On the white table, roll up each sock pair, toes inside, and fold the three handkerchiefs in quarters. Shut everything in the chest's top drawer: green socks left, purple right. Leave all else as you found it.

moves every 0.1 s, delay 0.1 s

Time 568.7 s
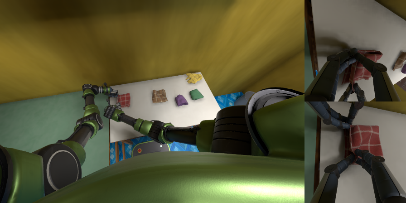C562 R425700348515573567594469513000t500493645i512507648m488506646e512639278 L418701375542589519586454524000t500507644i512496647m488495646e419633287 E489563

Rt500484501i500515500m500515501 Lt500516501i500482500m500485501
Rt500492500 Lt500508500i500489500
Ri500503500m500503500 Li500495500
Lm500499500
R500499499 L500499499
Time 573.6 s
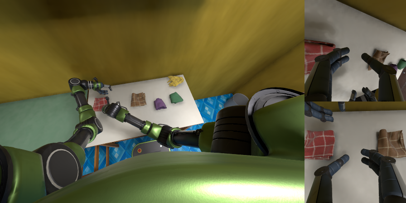C562 R425681339496579562598490519028t500477645i512522647m488522647e523646273 L406682372536591522587459527029t500524645i512478647m488478647e417636282 E489563

B500450500
B500459500
B500469500
B500480500
hold
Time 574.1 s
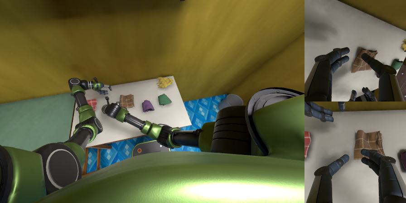C562 R425681339496579562598490519028t500477645i512522647m488522647e523646273 L405682372535591522587460527029t500524645i512478647m488478647e417636282 E489563

hold
hold
hold
hold
hold
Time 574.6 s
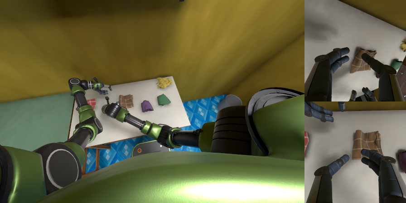C562 R426682339496578562598490519028t500477645i512522647m488522647e525646273 L407682373536591522587459527029t500524645i512478647m488478647e418636283 E489563

R509497503500500499500t500496500i500504500m500504500
R516495507501500498500
R528492514501501496500t500497500
R539490520502502495500 L500499499
R548488526502502494500
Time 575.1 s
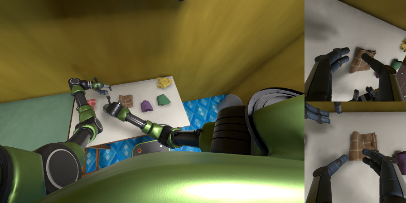C562 R433680343499578563597486519036t500473645i512526647m488526647e527647273 L406682373536591522587459527029t500524645i512478647m488478647e418636283 E489563

R553489530502502493500
R555491533502502493500
R554493535503502492500
R553494536503502492500
R552495538503502492500
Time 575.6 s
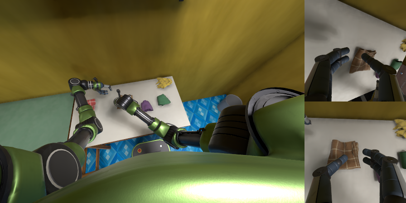C562 R454676357508576565596476516036t500473645i512526647m488526647e535649274 L406682372536591522587459527029t500524645i512478647m488478647e417636282 E489563

R551497539502502492500
R550498541503502492500
R549500542503502492500
R546502544503502492500
R543504547502502492500
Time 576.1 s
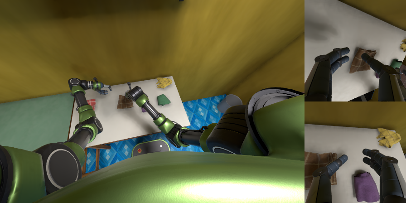C562 R473676374518572567593466512036t500473645i512526647m488526647e538649277 L406682372536591522587459527029t500524645i512478647m488478647e417636282 E489563

R539507550502502492500
R536511552502502492500
R534513553502502492500
R533516553502502492500
R532518552502502493500
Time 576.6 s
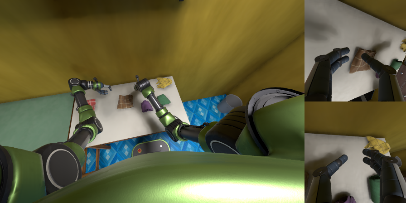C562 R488680395527568568589455509036t500473645i512526647m488526647e536646287 L406682372536591522587459527029t500524645i512478647m488478647e417636282 E489563

R532521551502502493500
R533523549502501493500
R536526546502501492500
R538528542501501492500
R540531535501501494500
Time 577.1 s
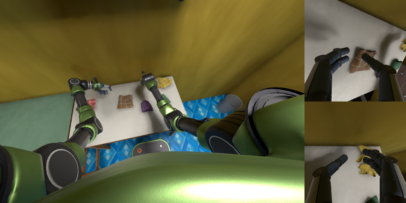C562 R501690415536563569584446506036t500473645i512526647m488526647e534641299 L406682372536591522587459527029t500524645i512478647m488478647e417636282 E489563

R539532527501501496500
R534529518
R526523511
R516514505
hold
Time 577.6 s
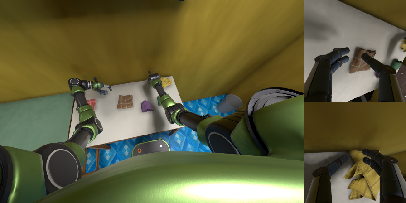C562 R513701423539561569582443505036t500473645i512526647m488526647e536638306 L406682372536591522587459527029t500524645i512478647m488478647e417636282 E489563

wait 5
R500499499
hold
hold
R501501499
R503502500
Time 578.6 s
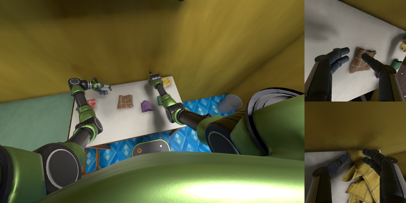C562 R514702423539561569582443505036t500473645i512526647m488526647e536637306 L406682372536591522587459527029t500524645i512478647m488478647e417636282 E489563

R506502501
R509501502
R510500502
R511500502
R511500501
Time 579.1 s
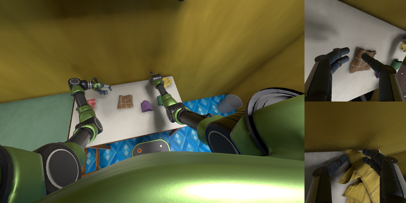C562 R517702424538561569582443505036t500473645i512526647m488526647e537637307 L406682372536591522587459527029t500524645i512478647m488478647e417636282 E489563

R512499502
R511499501
R509499501
hold
hold
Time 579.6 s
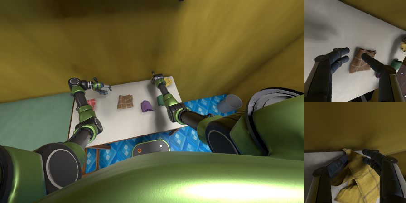C562 R520702425538561569582443505036t500473645i512526647m488526647e539638307 L406682372536591522587459527029t500524645i512478647m488478647e417636282 E489563

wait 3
R501498499
R500496499
R498495499
R496495498
R494496498
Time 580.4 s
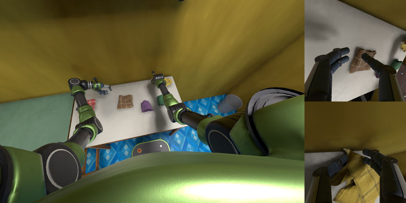C562 R520702425539561569582443505036t500473645i512526647m488526647e539638306 L406682372536591522587459527029t500524645i512478647m488478647e417636282 E489563

R494498498
R494500498
R494500498
R496500498
hold
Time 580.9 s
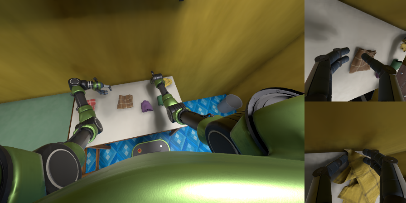C562 R517701424539561569582443505036t500473645i512526647m488526647e538638307 L406682372536591522587459527029t500524645i512478647m488478647e417636282 E489563

hold
hold
R500500500500503500500
R499500501500505500500
R498501502500507500500
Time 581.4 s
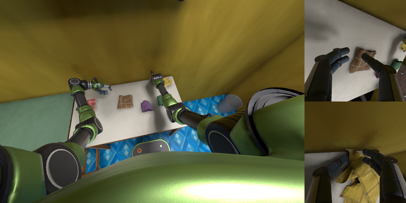C562 R517702425541561568582443502036t500473645i512526647m488526647e537637307 L406682372536591522587459527029t500524645i512478647m488478647e417636282 E489563

R498501501500507500500
hold
R499499500500503500500
R500499499
hold
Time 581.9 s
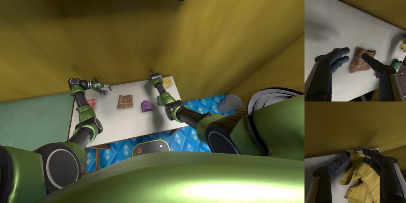C562 R516702425545561565582443497036t500473645i512526647m488526647e535635310 L406682372536591522587459527029t500524645i512478647m488478647e417636282 E489563

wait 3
R501500499
R501501499
R501502499
hold
R501502499
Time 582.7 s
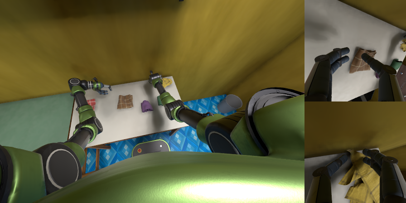C562 R516703425545561566582443497035t500474645i512526647m488526647e535635310 L406682372536591522587459527029t500524645i512478647m488478647e417636282 E489563

hold
R502503499
R501499499
Rt500498501
Rt500497501
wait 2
Rt500497501
hold
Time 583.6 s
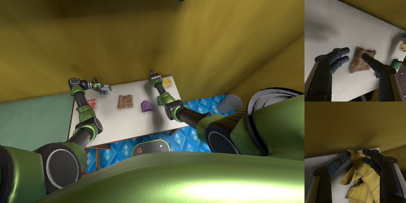C562 R516702425545561566582443497035t500473646i512526647m488526647e535635310 L406682372536591522587459527029t500524645i512478647m488478647e417636282 E489563

R503500500
R506500500
R508500501
R509500501
R509500501t500498500
R509500501
R509501501
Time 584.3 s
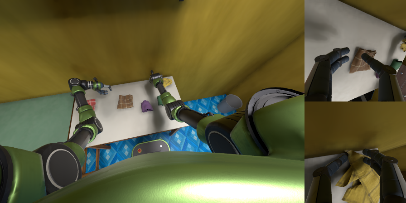C562 R518702426544561566582443498037t500472646i512526647m488526647e536635310 L406682372536591522587459527029t500524645i512478647m488478647e417636282 E489563

R509501501
R509500501t500499500
R508500501
hold
R504500500
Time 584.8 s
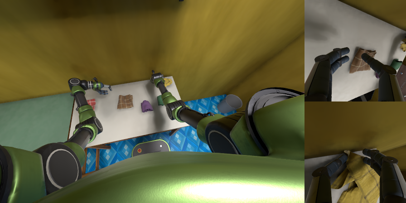C562 R521702426544561566582443498037t500472645i512526647m488526647e537635310 L406682372536591522587459527029t500524645i512478647m488478647e417636282 E489563

Rt500500501
hold
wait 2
Rt500500499
Rt500503500i500498500m500498500
R501501499500500501500t500506500i500495500m500495500
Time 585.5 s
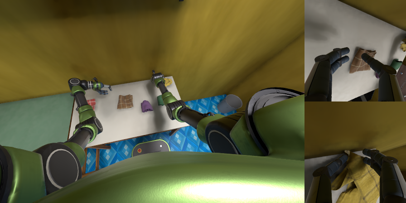C562 R521702426545561565582443498035t500473645i512526647m488526647e537635310 L406682372536591522587459527029t500524645i512478647m488478647e417636282 E489563

R499502499500500503500i500495500m500495500
R498502499500500505500t500506500i500495500m500495500
R498502499500500506500t500506500i500495500m500495500
R499502499501500507500t500506500i500495500m500495500
R499502499501500507500t500506500i500495500m500495500
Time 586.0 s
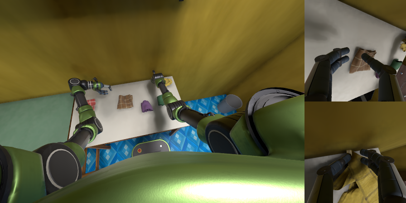C562 R520704426541564565585448498018t500483646i512518647m488518647e538636310 L406682372536591522587459527029t500524645i512478647m488478647e417636282 E489563

R500502499501500507500t500506500i500495500m500495500
R499501499500500507500t500506500i500495500m500495500
R499501499500500506500t500506500i500495500m500495500
R498500499t500506500i500494500m500494500
R498500499t500506500i500494500m500494500
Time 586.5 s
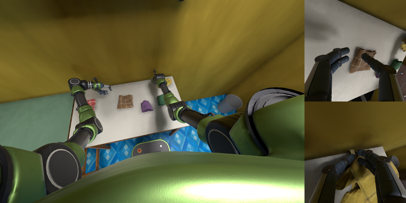C562 R520705426535567566589455497002t500491646i512511647m488511647e539636309 L406682372536591522587459527029t500524645i512478647m488478647e417636282 E489563

R498499499t500506500i500494500m500494500
R498499499t500506500i500494500m500494500
Ri500494499m500493499
Rt500503499i500493499m500492499
R501498499t500507496i500494497m500493497
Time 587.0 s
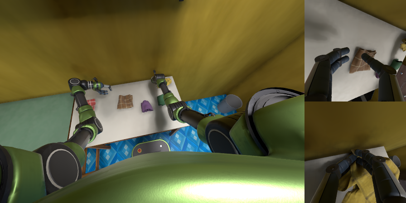C562 R519704426535567566590456497000t500494647i512506648m488507649e539636309 L406682372536591522587459527029t500524645i512478647m488478647e417636282 E489563

Rt500512494i500491496m500490495
Rt500516492i500489494m500488494
Rt500515493i500489495
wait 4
R501499499
hold
hold
R502493496 L501498497499499500500
R503487493501499501500 L502497494498498499500
R504476489501499503500 L504495490497496499500
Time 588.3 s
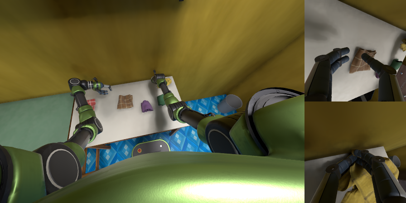C562 R519703426535567566590456497000t500496647i512505647m488507648e540637307 L406682372536591521587459528029t500524645i512478647m488478647e418636281 E489563

R505467486501498504500 L506494487496495498500
R506460484501498505500 L507493484495494498500
R506456484502498506500 L507494483494493498500
R506454485502498506500 L507495483494493497500
R504453486503497506500 L508496484494493497500
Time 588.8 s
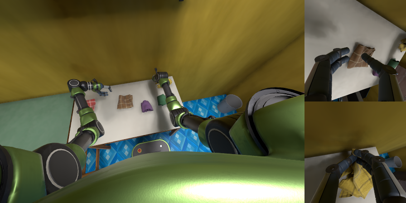C562 R521690421529568568592461499000t500496647i512505647m488507648e544643298 L408680367536591518584459537029t500524645i512478647m488478647e420639277 E489563

R503452487503496505500 L508497485494494496500
R503452488504496505500 L509497485494495496500
R503451488504496505500 L509497486494495496500
R502451489504496505500 L510498485494495497500
R501452489503496505500 L511498486494494497500
